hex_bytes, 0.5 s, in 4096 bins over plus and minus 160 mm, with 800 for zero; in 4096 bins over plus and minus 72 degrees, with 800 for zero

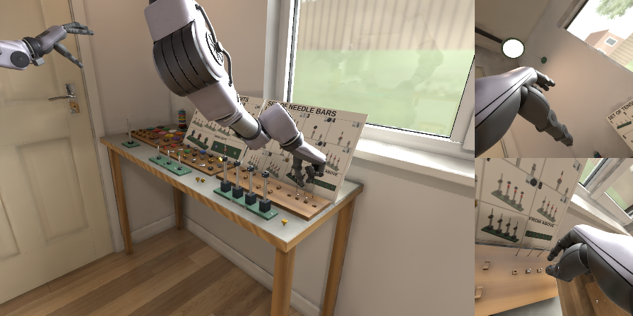R 208 343 727, 4 100 4, 97 -5 24, 1, tips 15 34 125, 21 58 126, 5 44 74, -11 40 66, -27 38 59. L -531 -15 1014, 48 37 79, -32 92 -24, 96, tips 15 12 123, 26 -105 124, 5 -106 125, -16 -106 122, -40 -102 103. Base. Camera 434, 0 35 94, 100 -1 0

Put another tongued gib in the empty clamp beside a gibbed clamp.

7C883E973800800800FA7800800800800800800800800800800800800800800800800800800800800800000800800800800800800800800800800800800800800800800800800
